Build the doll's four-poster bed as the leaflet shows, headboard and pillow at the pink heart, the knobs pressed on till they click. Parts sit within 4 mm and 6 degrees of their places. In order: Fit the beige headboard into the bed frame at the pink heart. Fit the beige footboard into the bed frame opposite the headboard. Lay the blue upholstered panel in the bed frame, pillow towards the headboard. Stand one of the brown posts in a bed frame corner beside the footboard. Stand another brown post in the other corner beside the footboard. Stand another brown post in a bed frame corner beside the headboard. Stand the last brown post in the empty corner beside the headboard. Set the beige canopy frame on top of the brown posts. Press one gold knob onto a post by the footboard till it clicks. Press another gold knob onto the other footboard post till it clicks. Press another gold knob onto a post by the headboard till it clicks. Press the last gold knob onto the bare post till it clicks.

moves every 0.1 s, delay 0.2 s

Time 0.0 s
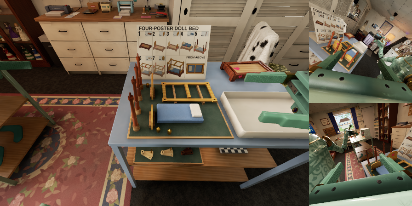C546 R551547298404515524525501597110e612592236 L420541317595514529532465412110e388592262 E513546

hold
E491499
E469497
E436493
E403490
E376487
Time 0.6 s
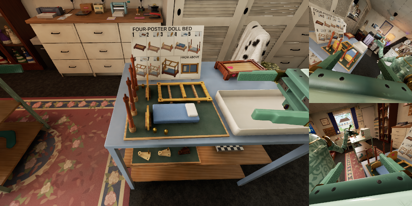C546 R546547301403515518518501598110e612592244 L414541311593514535538465414110e386592254 E509546

E361486
E359486
E370487
E394489
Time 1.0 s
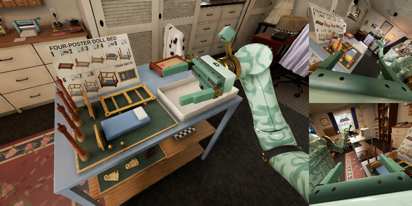C543 R504548313407515466466501594110e589593297 L384543256563514577576465445110e388594192 E479543

E428492
hold
hold
hold
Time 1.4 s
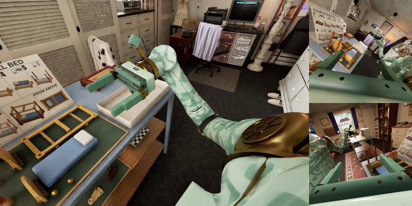C540 R467549306430515430429501571110e551594327 L383544203524514596592465482110e414595147 E454540

hold
hold
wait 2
R501497499e507492504 L501497499e504494490
R501489499e520475509 L501489498e511480474
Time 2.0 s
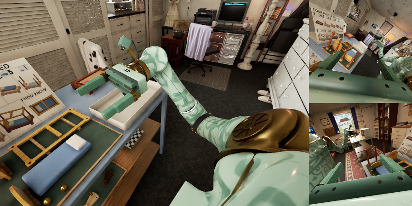C540 R464549305433515428427501568110e547594329 L384544199521514597593465485110e417595145 E452540

R502481499e526460511 L502481498e515467467
R502477499e524456509 L502478499e514463470
R500481500e519460506 L501481500e512466476
R499488501e515469505 L499488501e509474482
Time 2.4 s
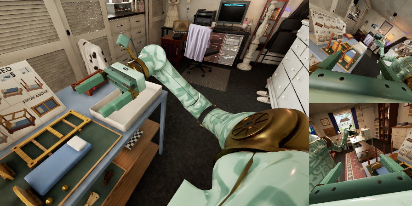C540 R463548306433515428427501568110e552589334 L383543200521514597593465485110e418592137 E452540

R499496502e510483504 Le505486489
Re504494502 L499499500
hold
hold
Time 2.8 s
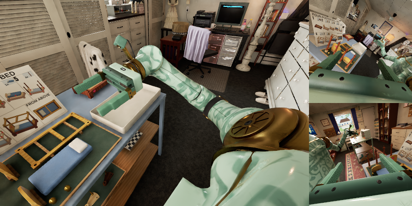C540 R461550308433515428427501568110e557581337 L381544202521514597593465485110e421586130 E452540

hold
hold
R498501501499500499500
R493504503498501495500
R486508506496501490500
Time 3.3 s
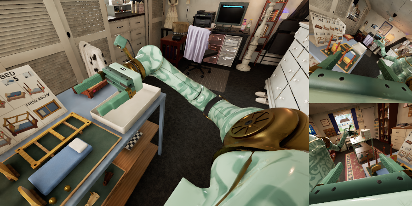C540 R461549308433515428427501568110e557581337 L381544202521514597593465485110e421585130 E452540

R479512509494502486500e479498505
R472516510492502481500e472497506 L500500500
R467521511492503476500e467491507
R463525511493505471500e463486508
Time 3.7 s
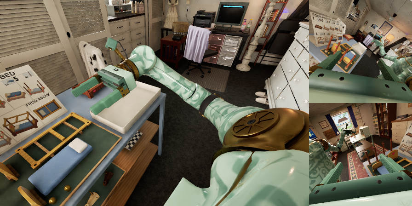C540 R457552310434518428428512569110e552580339 L381544202521514597593465485110e421586130 E452540

R461528510494508466500
R460531512496511463500
R461532515500515460500
R466530520504519458500
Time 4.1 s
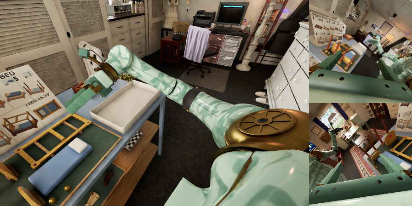C540 R442562314440534428444545569110e536574342 L381544202521514597593465485110e421586130 E452540

R472525528508524459500
R479518538512530461500e461449496
R488511551516538463500e467446494
R503505565519546466500e477451493
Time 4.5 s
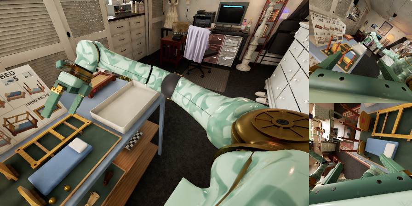C540 R425577324457571444504563577110e516559343 L381544202521514597593465485110e421585130 E452540

R517501574519551472500e487461494
R525493576520552479500e493466495
R529485570520549485500e496471495
R530479561519544490500e497476496
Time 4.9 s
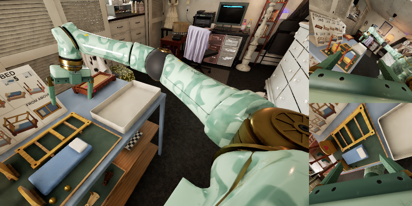C540 R425580350479597486576525560110e506539340 L381544202521514597593465485110e421586130 E452540

R528477550517537494500e499480496
R524479539515529496500
R518482527511521498500
R511489514507512499500
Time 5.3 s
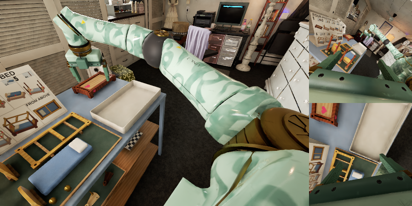C540 R437573376498598520600501503110e504528338 L381544202521514597593465485110e421586130 E452540

R505496506
hold
hold
hold
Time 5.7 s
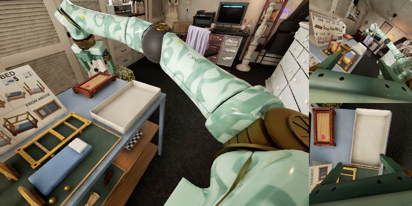C540 R442568384506595531598500482110e504525337 L381544202521514597593465485110e421586130 E452540

hold
B500497504
B500493512
B499488521
B499483530
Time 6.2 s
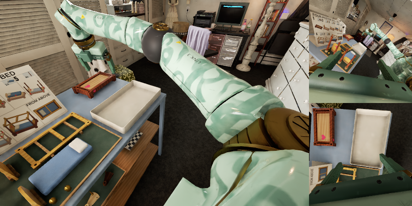C540 R442568384506595531598500483110e505526338 L381544202521514597593465485110e421586131 E452540

B499478539
B499473546
B499469553
B499465559
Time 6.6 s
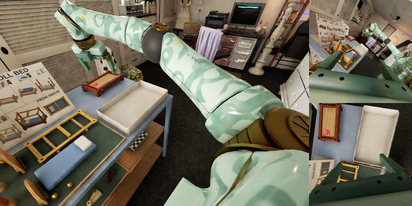C540 R442568384506595531598500483110e504526338 L381544202521514597593465485110e421586130 E452540

B499462565
B500459571
B500456575
B500455578
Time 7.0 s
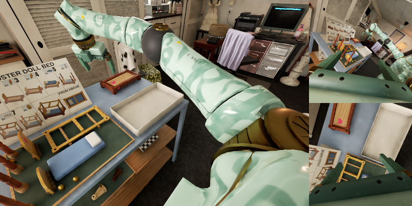C540 R442568384506595531598500483110e504526337 L381544202521514597593465485110e421586130 E452540

B500454580
B500452582
B500452582
B500453581
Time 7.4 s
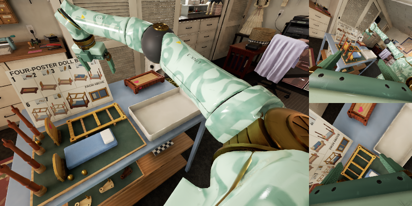C540 R442568384506595531598500483110e504526337 L381544202521514597593465485110e421586130 E452540

B499454579
B499455577
B500457574
B500460569
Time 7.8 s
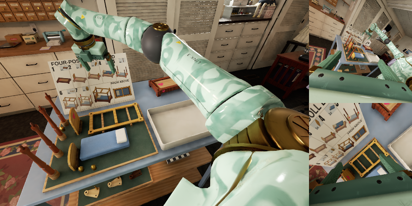C540 R442568384506595531598500483110e504526337 L381544202521514597593465485110e421586130 E452540

B499463563
B499466558
B499471550
B499475543
